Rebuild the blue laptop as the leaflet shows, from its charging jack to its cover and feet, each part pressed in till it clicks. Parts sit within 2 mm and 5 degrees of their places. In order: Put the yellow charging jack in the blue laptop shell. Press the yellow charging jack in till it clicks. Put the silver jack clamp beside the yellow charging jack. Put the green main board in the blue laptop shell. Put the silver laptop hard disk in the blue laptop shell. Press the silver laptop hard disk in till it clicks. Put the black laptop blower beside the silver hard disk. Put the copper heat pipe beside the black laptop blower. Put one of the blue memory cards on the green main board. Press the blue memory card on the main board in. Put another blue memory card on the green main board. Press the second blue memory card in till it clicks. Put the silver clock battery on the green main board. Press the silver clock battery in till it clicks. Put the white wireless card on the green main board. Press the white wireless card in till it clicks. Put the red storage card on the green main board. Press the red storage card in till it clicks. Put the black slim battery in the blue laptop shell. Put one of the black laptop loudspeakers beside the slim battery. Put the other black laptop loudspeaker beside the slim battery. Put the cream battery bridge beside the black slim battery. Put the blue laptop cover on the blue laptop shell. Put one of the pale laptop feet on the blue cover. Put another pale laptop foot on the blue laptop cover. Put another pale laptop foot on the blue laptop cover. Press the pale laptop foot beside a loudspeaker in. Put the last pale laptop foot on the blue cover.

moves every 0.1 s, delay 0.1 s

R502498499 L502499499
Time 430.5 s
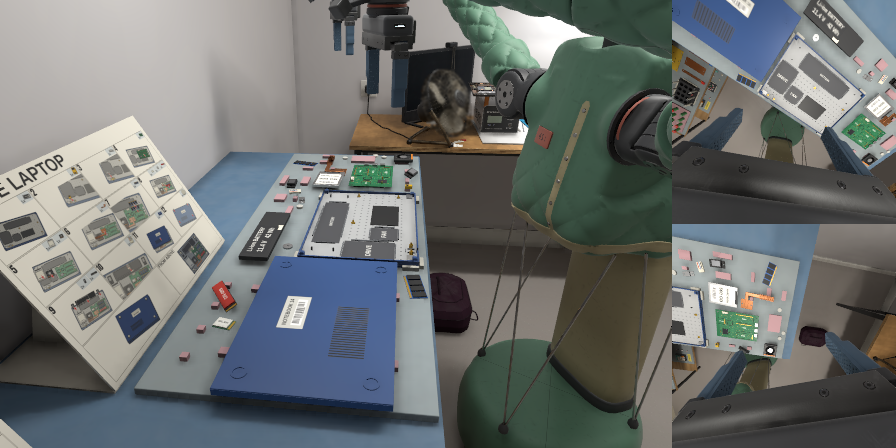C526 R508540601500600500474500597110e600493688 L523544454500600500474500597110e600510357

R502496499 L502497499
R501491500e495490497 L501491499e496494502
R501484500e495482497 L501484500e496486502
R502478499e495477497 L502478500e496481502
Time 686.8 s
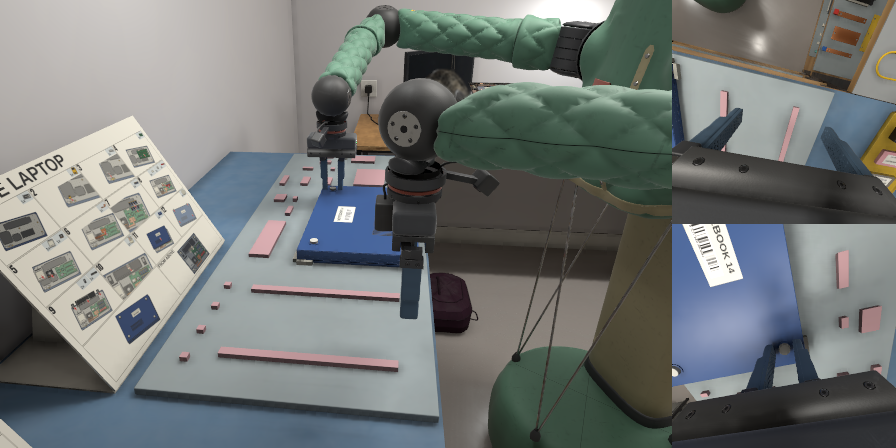C526 R500608516500600500401500513026e542524632 L525589379500600501486501401110e639529324

R501494502e498497496 L501498497
R501484503 L500498488
R502479507500497500500 L500498479
R504483515500493500500 L501499475
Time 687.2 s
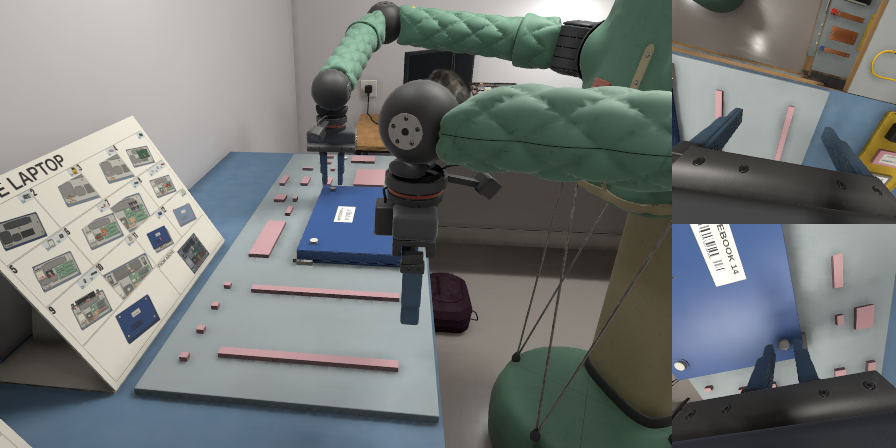C526 R500604516500600500401500512026e542522633 L524589376500600501486501401110e640529323

R504488526500488500500 L501498477
R506494539500483500500e516503527 L500498485
R507498549500479500500e521505533 L500498493
R508499552500476500500e524506535
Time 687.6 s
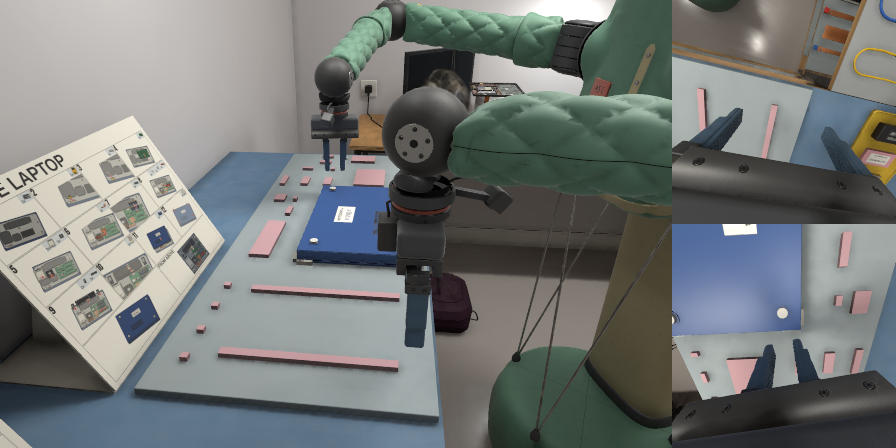C526 R501600530499600500400500491026e548521643 L524589367500600501486501401110e643530322

R508500552500476500500e526505534
R508499553500476500500e527506532
R507498550500476499500e527507530
R507498551500476500500e528507528
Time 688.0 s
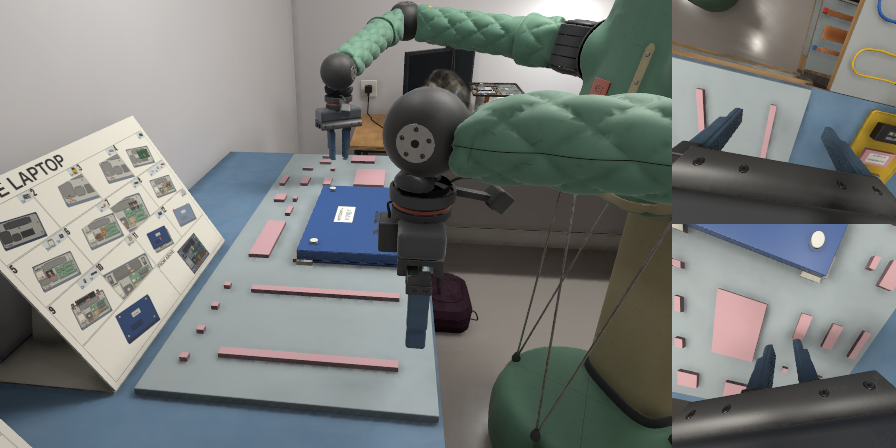C526 R504600552500600500410500456026e562522661 L524589366500600501486501401110e644530322

R507500552500476500500e531508530
R508499553501476500500e531506527
R508499553501475500500e531508525
R508499551500476500500e532509524
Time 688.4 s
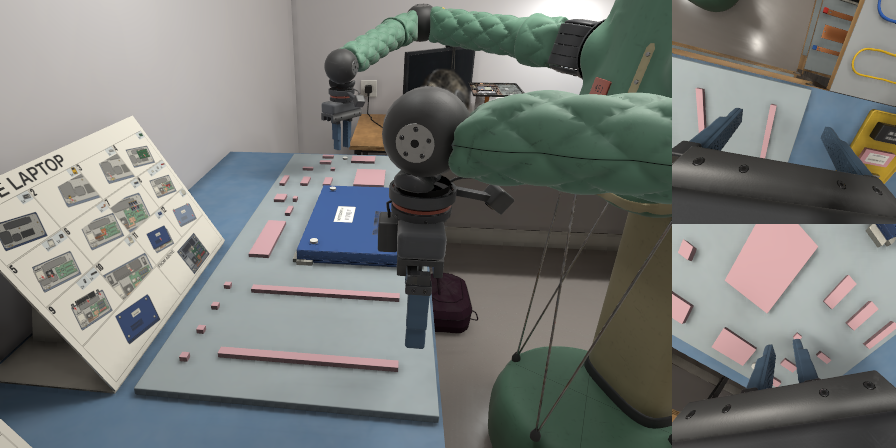C526 R506600575500600500433500426026e577525676 L524589367500600501486501401110e644530322

R507501545500479500500e527505519
R506506538500482500500
R504511526500487500500
R502516515501493500500
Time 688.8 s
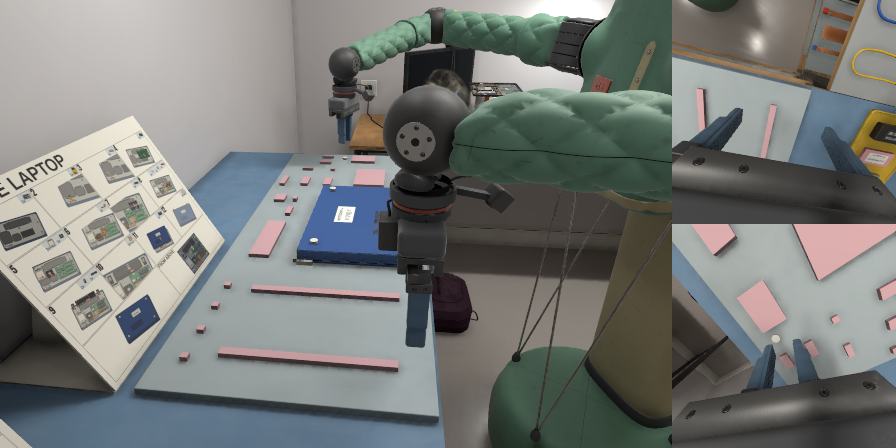C526 R509603593500600499458499409026e591528686 L524589367500600500486500401110e643529322

R501515507501497500500
R501511503
R502506501
R502502500
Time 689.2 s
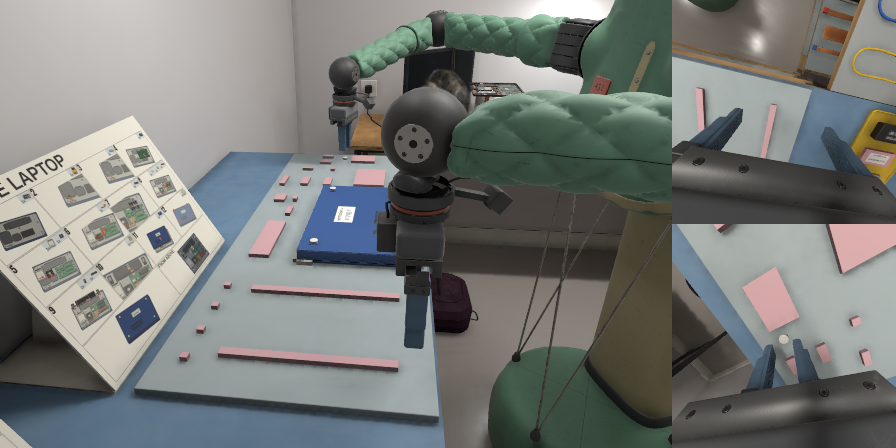C526 R509609597500600500462500408026e594530688 L524589367500600500486500401110e643529322

hold
R501499499
hold
hold
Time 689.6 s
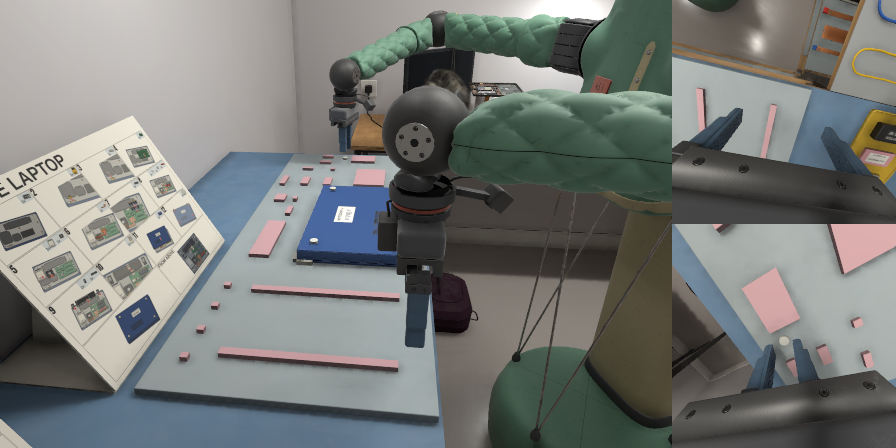C526 R509609596500600500462500408026e594531688 L524589367500600500486500401110e643529322

hold
hold
hold
L501499499
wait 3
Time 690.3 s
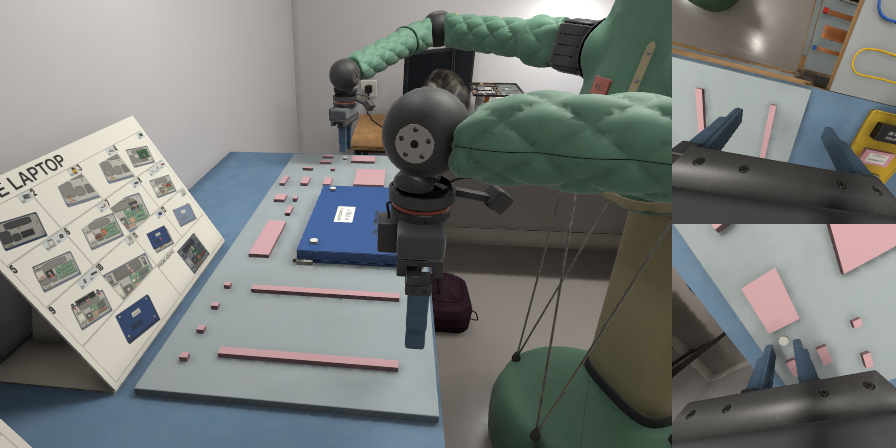C526 R509609596500600500462500408026e594531688 L524589366500600500486500401110e643529322

R501507501
R501514501
R501514500
R501509500
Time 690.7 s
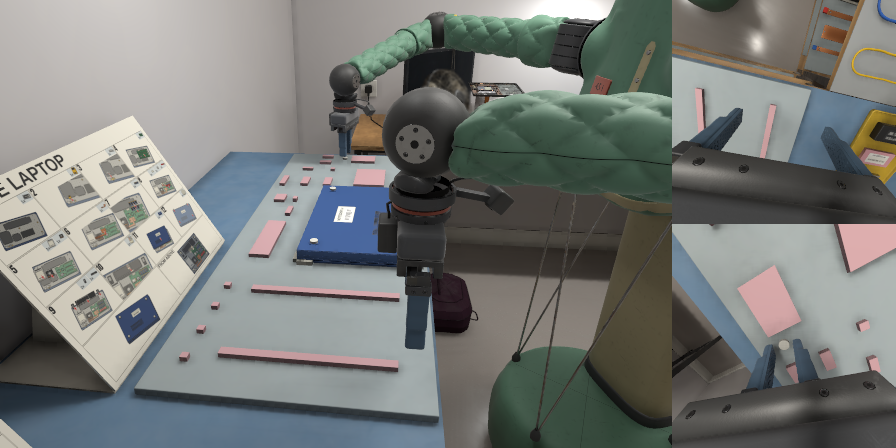C526 R509614596500600500462500408026e593532688 L524589366500600500486500401110e643529322

R501504500
hold
hold
R501498500500500500474
hold
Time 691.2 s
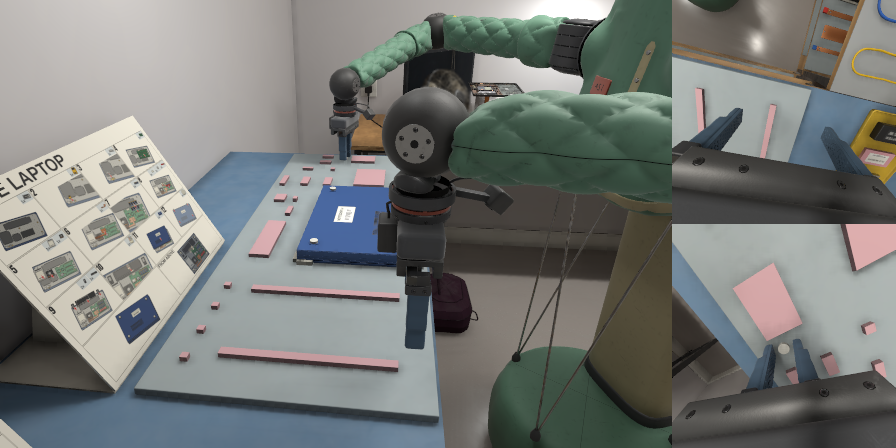C526 R509616596500600500462500408026e593532687 L524589366500600500486500401110e643529322

hold
hold
R501497501
R501488501
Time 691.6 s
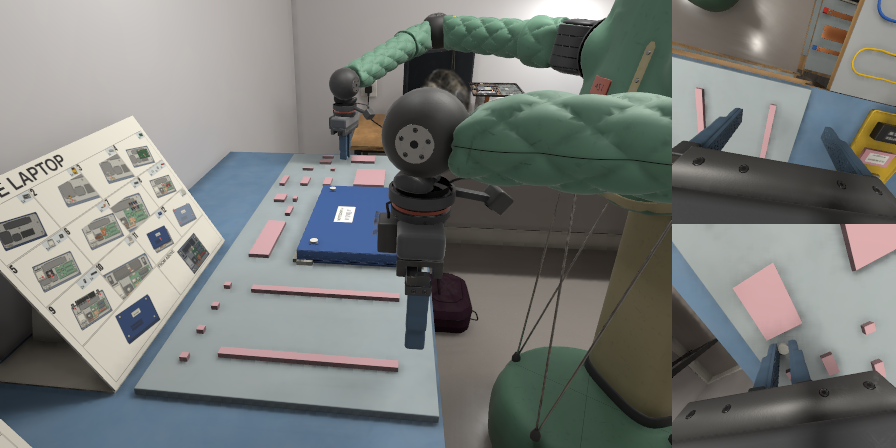C526 R509616596500600500462500408015e593532687 L524589366500600500486500401110e643529322

R501477499
R502467496e497490498
R502463491e492489495
R504471479e484491490
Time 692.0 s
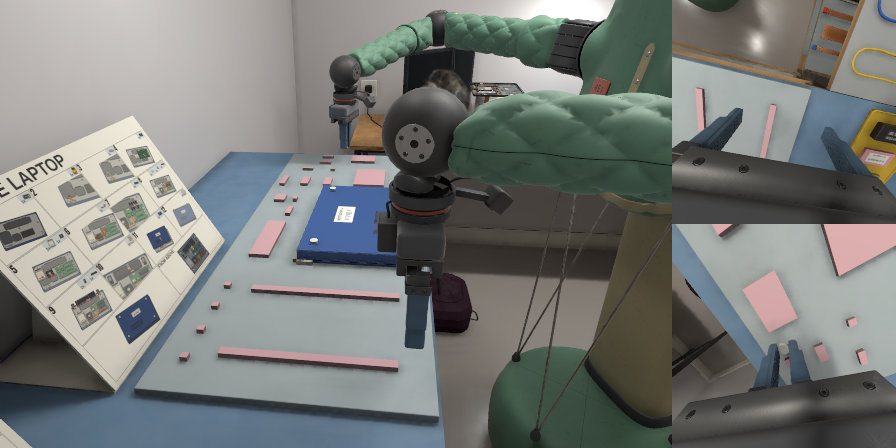C526 R509605595500600500462500408015e594530688 L524589367500600500486500401110e643530322

R506484466e475491485
R507493456e467493478
R508496448e463492475
R508499447e462495473
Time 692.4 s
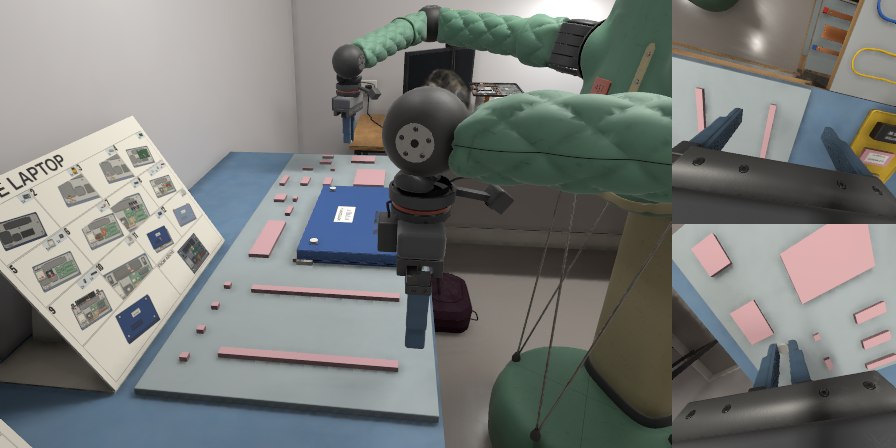C526 R512599579500600501462501408015e586526683 L524590366500600500486500401110e643530322

R509497447e460493468
R510499446e460494466
R509499446e460495463
R508499447e462497463
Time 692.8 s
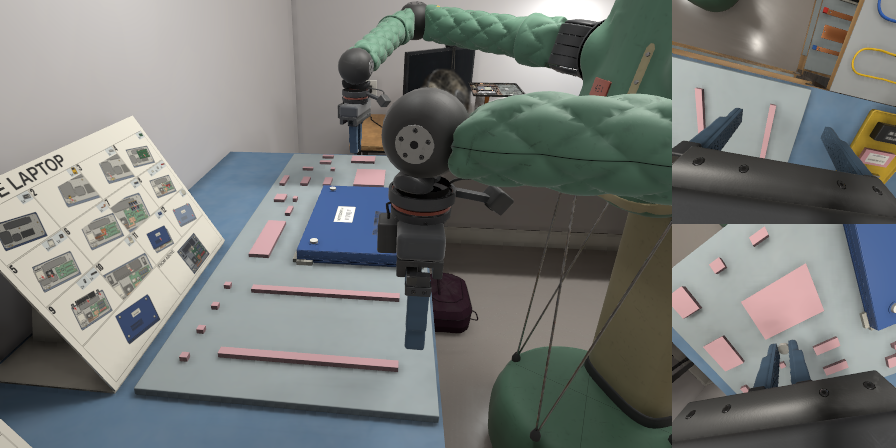C526 R515599556500600501462501408015e571523670 L524589366500600500486500401110e643530322

R509498447e463496461
R509498448e464497458
R509498447e465499456
R509499448e467499454
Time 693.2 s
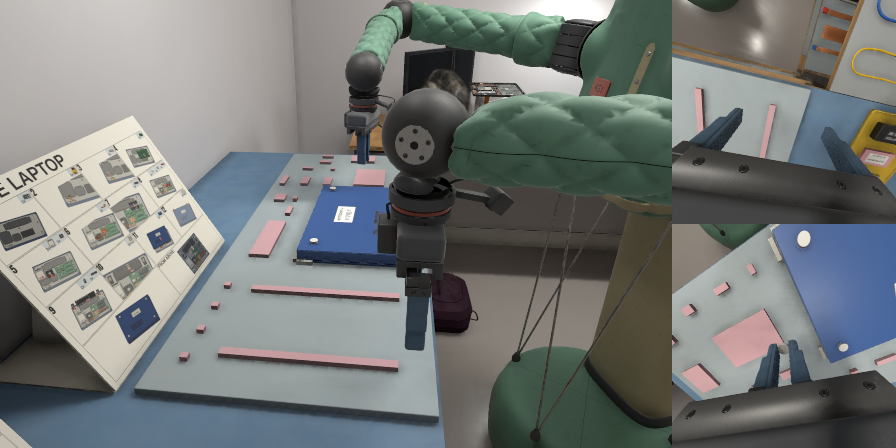C526 R519599532500600501462501408015e556520653 L524590366500600501486501401110e644530322

R508499448e469498453
R508498448e471498451
R509499449e473501449
R509499448e475503450
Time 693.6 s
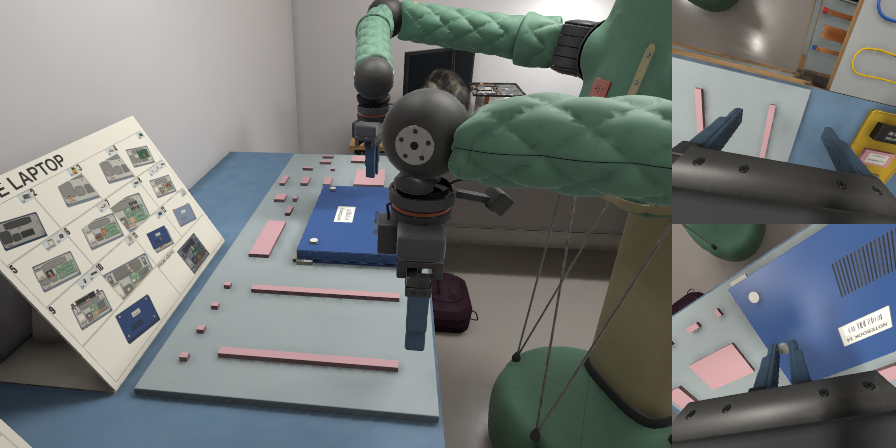C526 R523599508500600501462501408015e543518633 L524590366500600501486501401110e644530322

R508498448e477503448
R508498449e480502448
R509498449e482504445
R509499447e484504444
